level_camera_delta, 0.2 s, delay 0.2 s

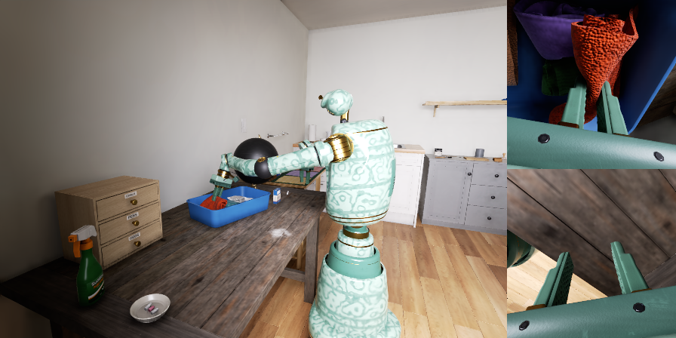R 313 402 1655, 1 100 0, -49 0 87, 44. L -195 434 1389, -31 93 -19, -65 -35 -68, 13. Base. Camera 539, 0 19 98, 100 0 0

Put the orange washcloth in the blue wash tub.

L523520525504500493496 B500500500
